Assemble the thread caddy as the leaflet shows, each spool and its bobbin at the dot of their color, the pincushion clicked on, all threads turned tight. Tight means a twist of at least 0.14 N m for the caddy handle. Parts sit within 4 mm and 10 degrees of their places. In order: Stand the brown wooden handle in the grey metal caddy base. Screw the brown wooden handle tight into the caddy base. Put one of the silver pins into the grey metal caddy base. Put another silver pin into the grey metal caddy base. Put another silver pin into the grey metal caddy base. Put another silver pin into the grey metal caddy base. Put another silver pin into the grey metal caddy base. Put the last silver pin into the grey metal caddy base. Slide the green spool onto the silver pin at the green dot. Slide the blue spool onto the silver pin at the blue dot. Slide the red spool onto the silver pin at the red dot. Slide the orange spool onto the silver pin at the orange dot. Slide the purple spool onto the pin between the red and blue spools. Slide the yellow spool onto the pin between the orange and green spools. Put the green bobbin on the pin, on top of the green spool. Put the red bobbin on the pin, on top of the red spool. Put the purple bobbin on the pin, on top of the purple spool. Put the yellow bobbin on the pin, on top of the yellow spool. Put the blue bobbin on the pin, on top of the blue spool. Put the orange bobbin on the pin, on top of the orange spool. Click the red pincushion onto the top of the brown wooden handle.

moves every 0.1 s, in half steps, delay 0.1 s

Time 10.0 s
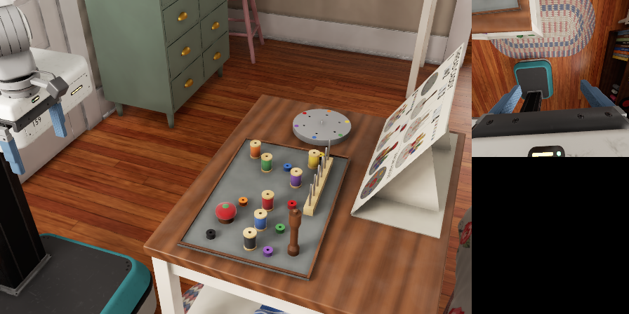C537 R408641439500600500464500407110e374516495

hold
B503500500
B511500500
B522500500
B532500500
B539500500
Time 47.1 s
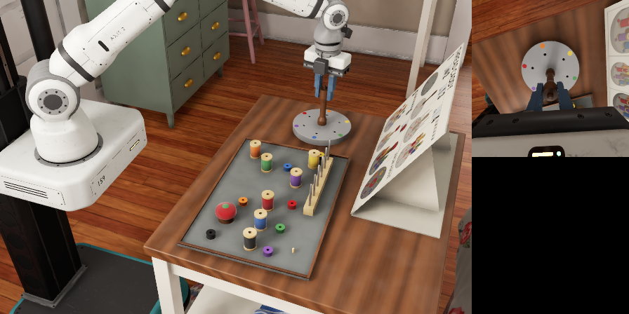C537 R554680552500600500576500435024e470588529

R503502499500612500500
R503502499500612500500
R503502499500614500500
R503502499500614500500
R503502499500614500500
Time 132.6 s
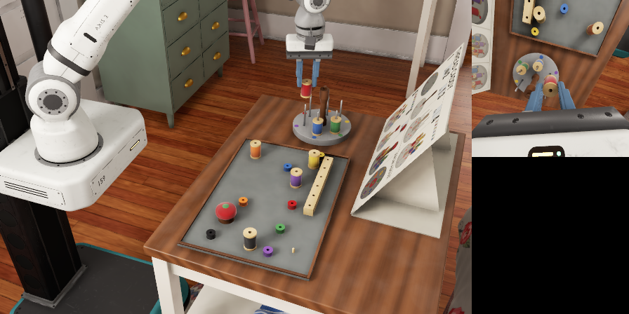C537 R542666547500600499400500503027e458573524

R527494570
R520502545503502499500
R510504522
R505504509
R502502501500500500500
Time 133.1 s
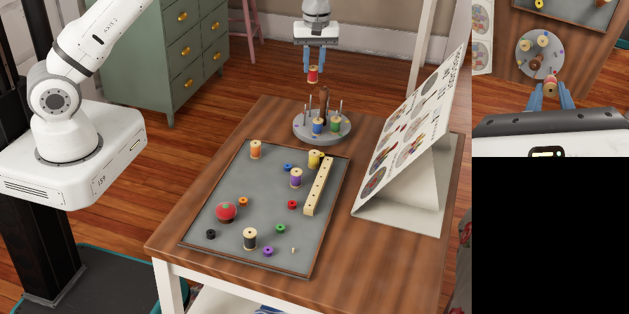C537 R547665561500600500400500504027e462579531

hold
hold
hold
R499526502
R499548506
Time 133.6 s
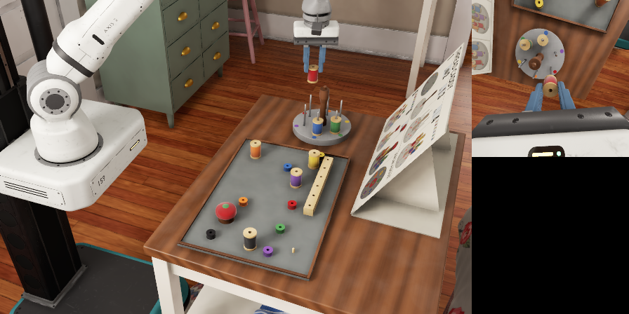C537 R547665561500600500400500504027e463580532

R499556506
R501546503
R501534498
R501528498
R500532496
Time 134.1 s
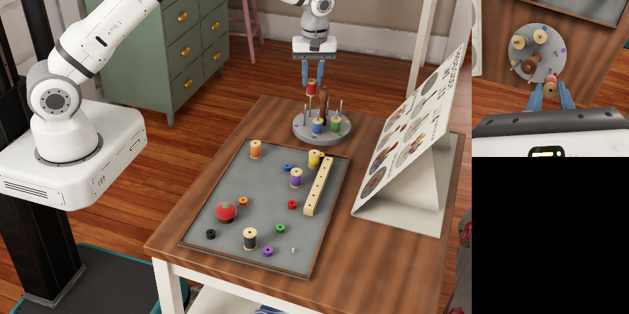C537 R547677563500600500400500504027e465583533

R501542494
R501548492
R501550494
R501550494
R501548494
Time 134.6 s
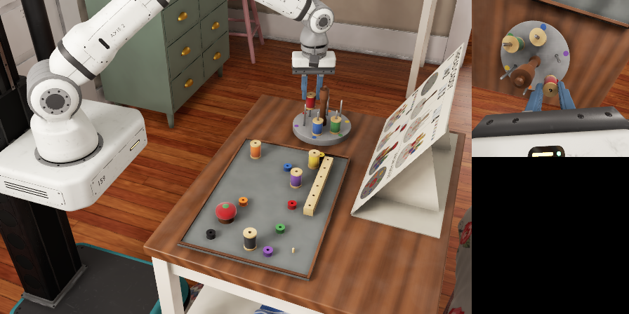C537 R547686562500600500400500504027e468587534

R502534494
R502518496
R501506498
hold
hold
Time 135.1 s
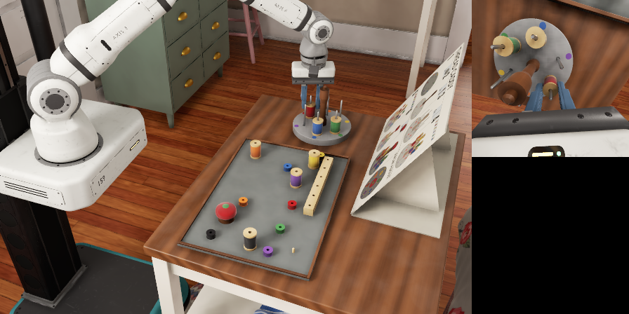C537 R547694562500600500400500504027e470590534

R501502498500500500510
hold
hold
hold
hold
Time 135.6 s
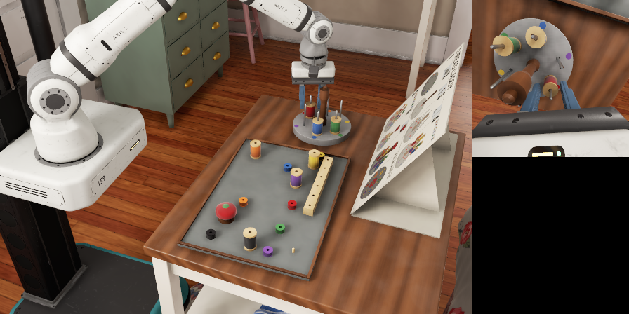C537 R547694562500600500400500504037e470590534

hold
hold
hold
R499476497500498500500
R499446497500496500505
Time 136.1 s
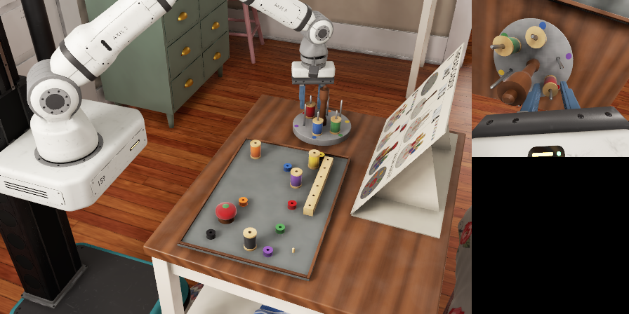C537 R547693562500600500400500504037e470590534

R491418492500496500500
R477408483500496500500
R452418471502494501500
R431440458502494501500
R417472445499494502500
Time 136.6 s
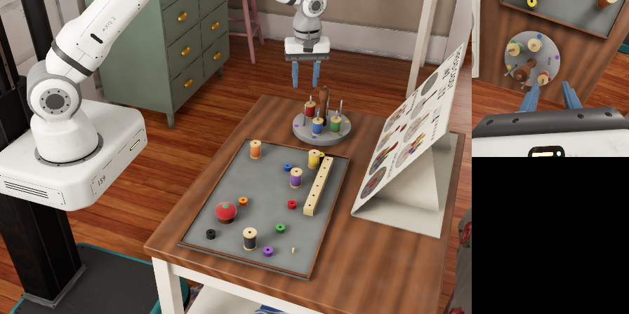C537 R540673558501600500400501499042e461578531

R413496434499494502500
R417518425499494502500
R424530418500494500500
R434542415499494502500
R444548413499494502500
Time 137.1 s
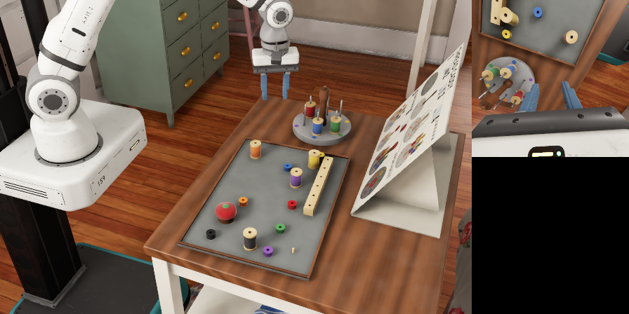C537 R520674542501600500400501495042e446563522

R454554413499494502500
R460556420500494500500
R470552437500496500500
R481542457500496500500
R492524479
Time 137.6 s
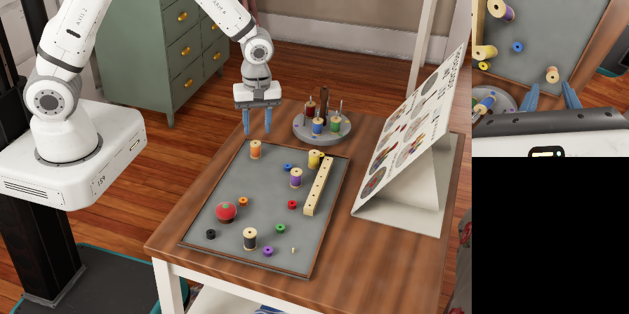C537 R508688521500600500401500489042e445562514

R499510493
hold
hold
R501512498
R501524498
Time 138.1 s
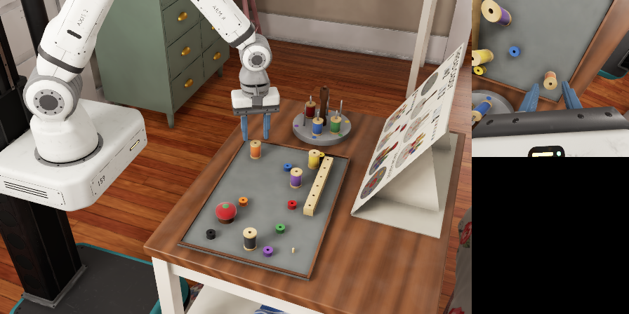C537 R507690520500600500401500489042e446562513

R501530498
R501526498
R501522498
R501518498
R501512498
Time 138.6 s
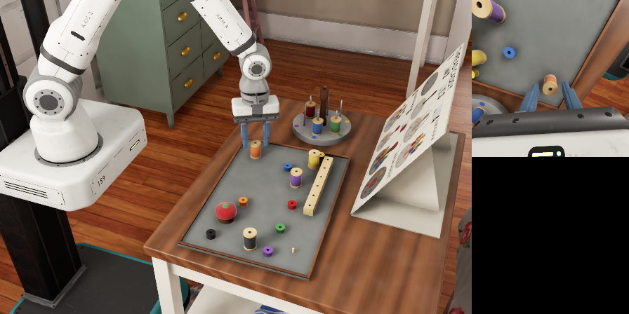C537 R507696520500600500401500489042e450565513

hold
hold
R502502496500500500479
hold
hold
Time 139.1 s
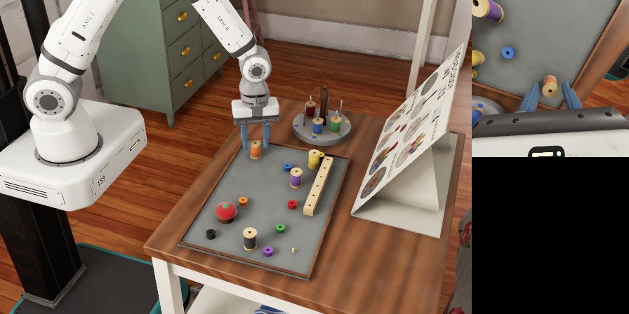C537 R507697520500600500401500489042e451566513

R501500498
hold
hold
R501502498
R501502498500500500493
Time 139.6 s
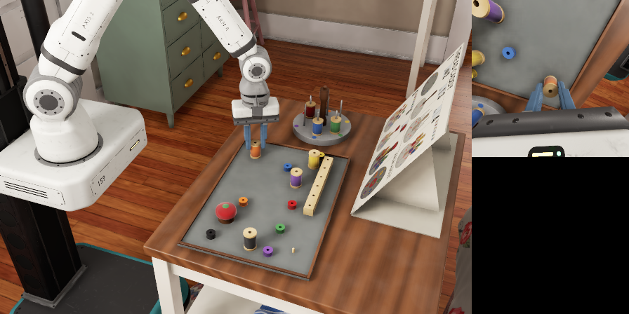C537 R507697520500600500401500489027e450565513

R501502498500500500504
hold
hold
hold
hold
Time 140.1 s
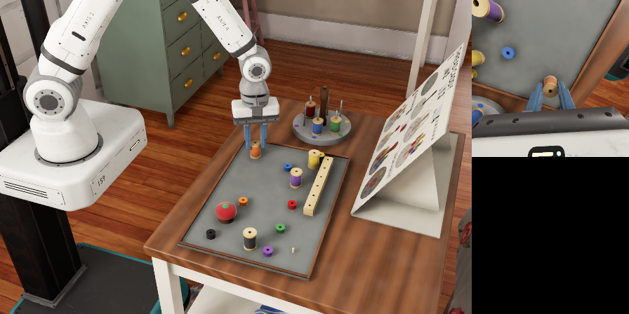C537 R507697520500600500401500489027e450565514

R503480499
R507458503502498501500
R522440514502496501500
R540436528499494502500
R558436542499494502500
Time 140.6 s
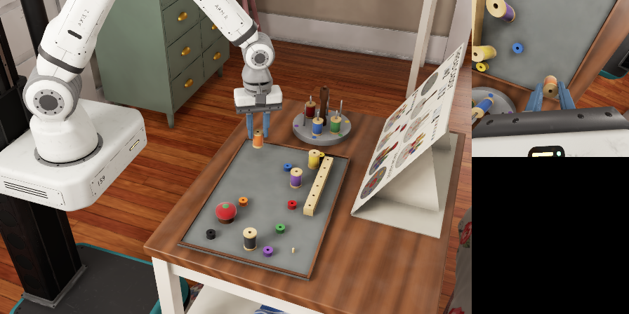C537 R510688522500600500401500487027e447563514

R567438548500494500500
R571442552
R573444553500496500500
R576448556500494500500
R576452556
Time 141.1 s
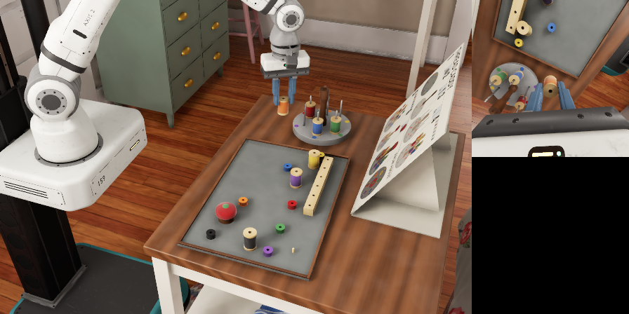C537 R527672536499600499402499482027e449565519

R578456557503496499500
R580460558503494499500
R581468561500494500500
R581476561500494500500
R576492556
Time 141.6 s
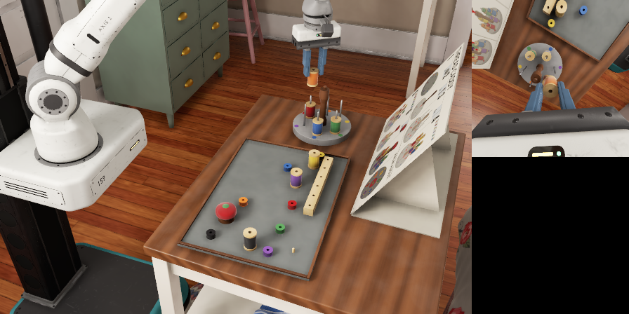C537 R547661551499600499403499478027e460575526

R567510548501496498500
R545526532501496498500
R525532517501496498500
R510524502
R503512497
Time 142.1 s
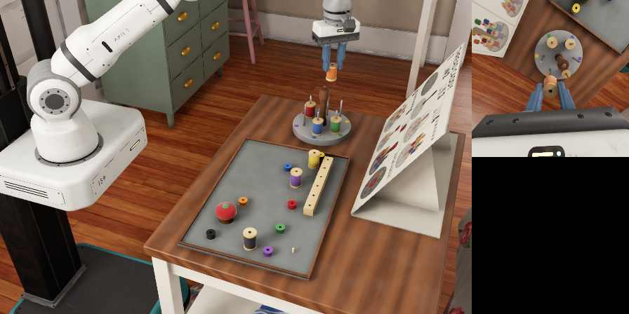C537 R560664561500600500403500474027e472591533

hold
hold
R501502498
hold
R501506498
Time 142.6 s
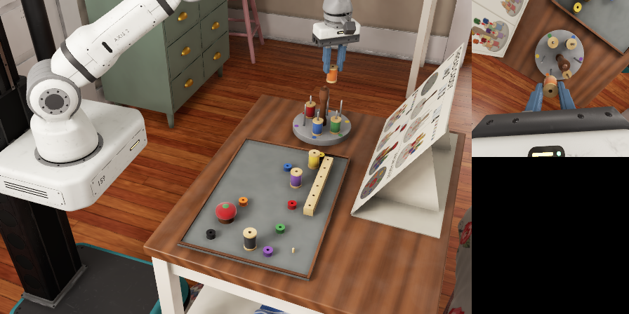C537 R560665561500600500403500474027e472592533

R498526504
R497546507
R497554507
R499546502
R500534500
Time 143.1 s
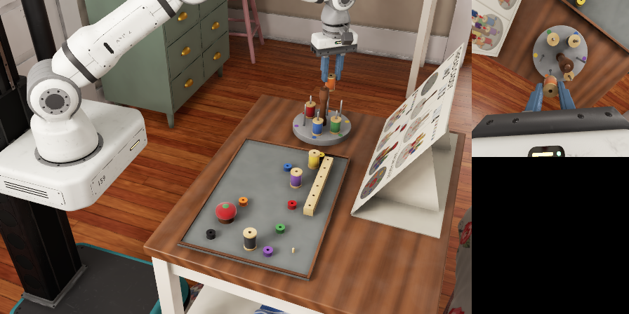C537 R559674563500600500403500474027e473593534

R501528498
R501534498
R499544497
R499548497
R501548498
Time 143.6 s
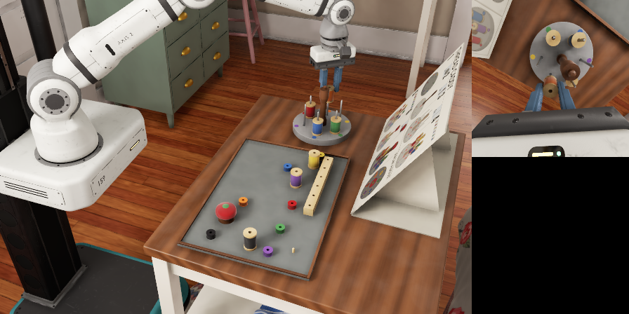C537 R559683563500600500403500474027e474596534

R502548496
R501548498
R501534498
R501520498
hold
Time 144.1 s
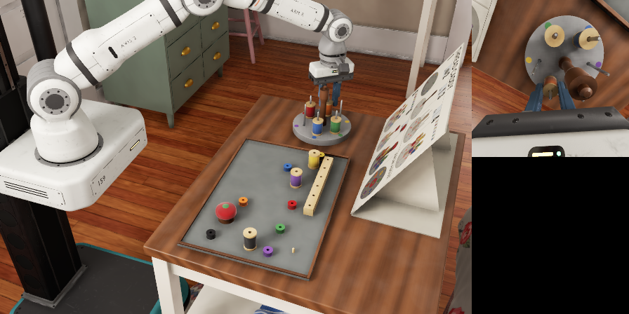C537 R559693563500600500403500474027e477601535

hold
hold
hold
R501504498500500500510
R501504498500500500509
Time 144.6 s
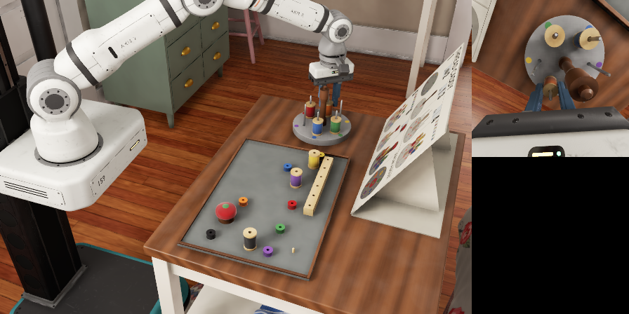C537 R559694563500600500403500474027e477601535

hold
hold
hold
hold
hold
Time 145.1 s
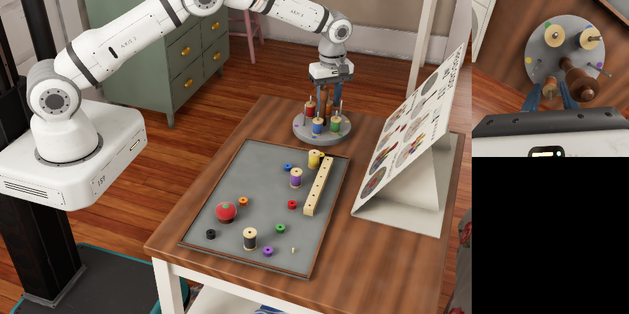C537 R559694563500600500403500474036e477601535

hold
hold
R502472496502498501500
R500442496502496501506
R496412494500492500500
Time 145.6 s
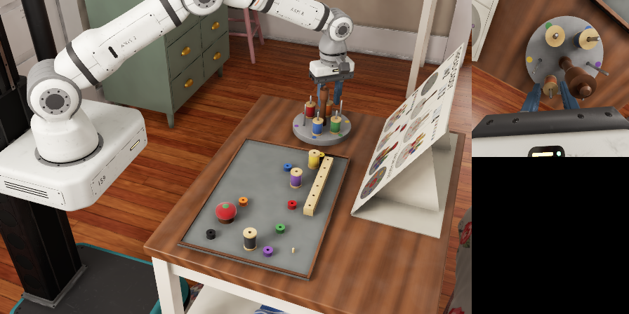C537 R559690563500600500404500473036e477600535

R491400490499490502500
R487392484500490500500
R478392475500492500500
R465396465500492500500
R455404457499492502500
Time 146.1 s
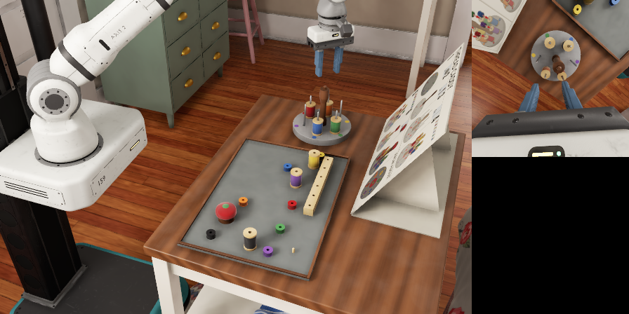C537 R555664559500600500406500466042e469588532

R447418445499490502500
R441430434499490502500
R438446421502492501500
R437462412502492501500
R444482402499490502500
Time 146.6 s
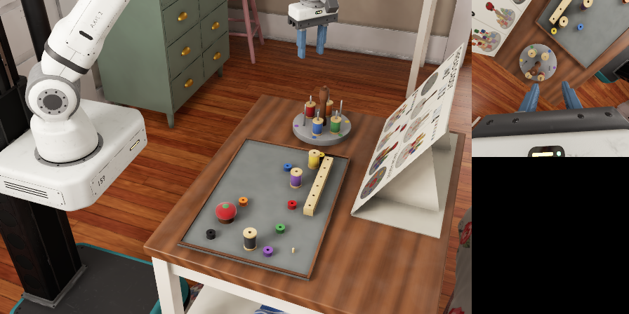C537 R540645543500600500409501459042e454569523

R451500396499490502500
R464520391499492502500
R475534391500492500500
R486550394500490500500
R495562400499490502500
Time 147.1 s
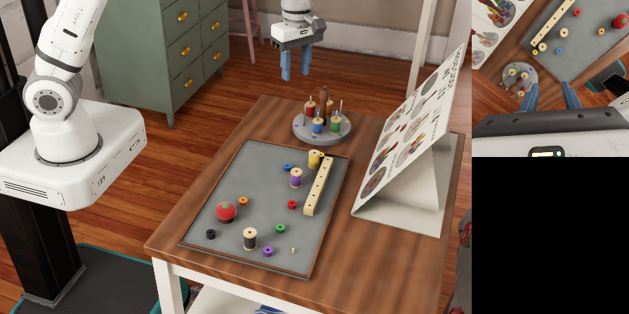C537 R530648517500600500413500451042e442560512

R500574409499492502500
R504584419500492500500
R504594430500492500500
R504600439498490499500
R504604454498490499500
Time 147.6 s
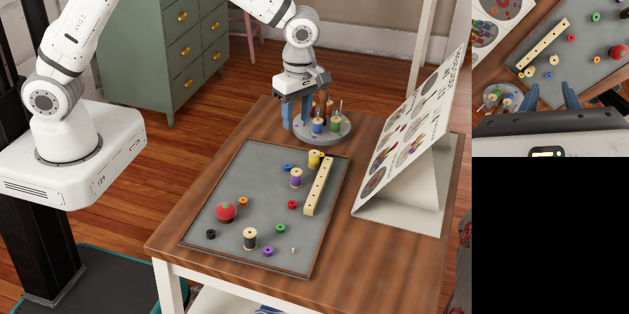C537 R530669496500600501417500444042e449564503

R503602468500492500500
R502586481500494500500
R502564490500494500500
R502534496
R501514498
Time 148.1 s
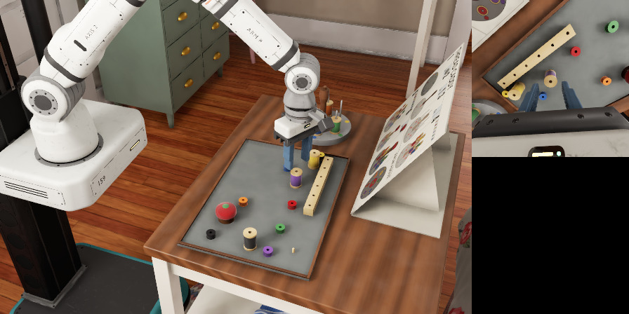C537 R531690491499600500421500439042e459573499

hold
hold
R502512496
R502524494
R502530494
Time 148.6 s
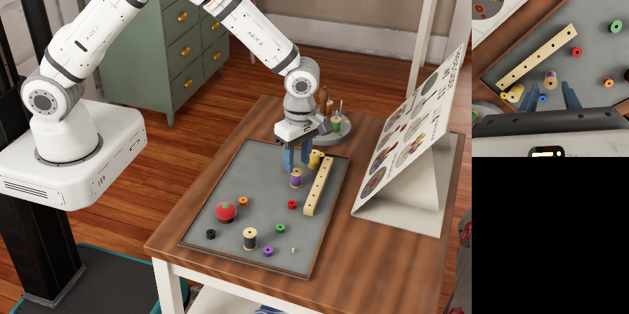C537 R531692490500600500421500439042e460574499

R502526496
R500522496
R499518497
R501512498
hold
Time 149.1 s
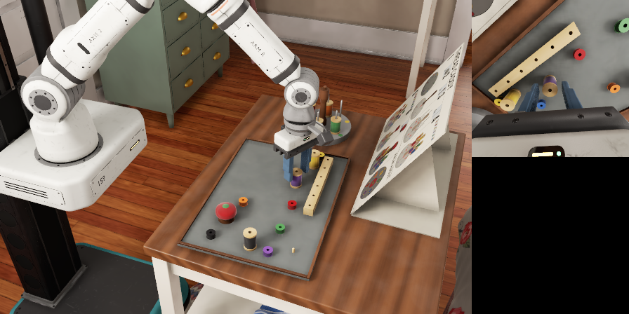C537 R531697490499600500421500439042e463576498

hold
R502502496500500500479
hold
hold
R501502498
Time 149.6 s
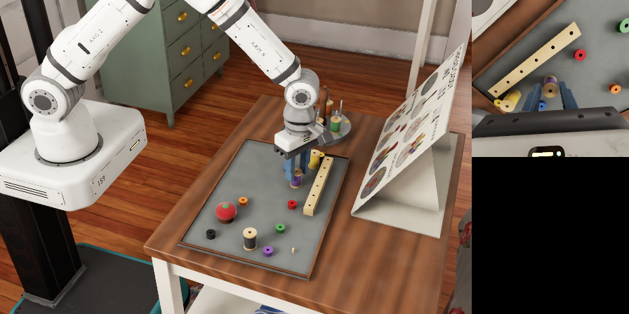C537 R531697490500600500421500439029e463577498

hold
hold
R501502498500500500493
R501502498500500500504
hold
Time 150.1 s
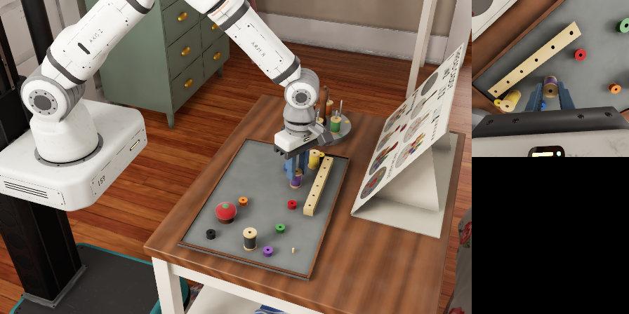C537 R531697490500600500421500439027e463577498

hold
hold
hold
hold
hold
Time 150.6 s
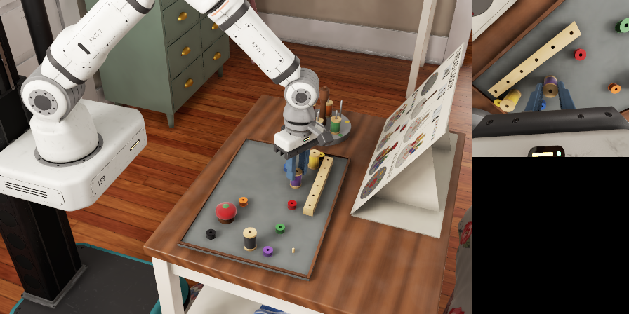C537 R531697490500600500421500439027e463577498

hold
R502484501500496500500
R502468505500492500500
R507456525500490500500
R511456546500488500500
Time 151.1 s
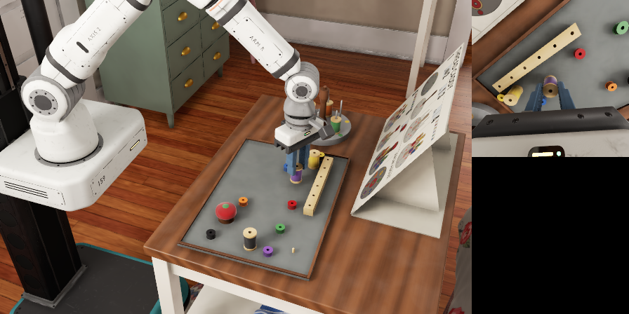C537 R531693491500600500423500436027e461575499

R517452568500486500500
R517450581502486501500
R519450588502486501500
R520452591502486501500
R522454592500486500500
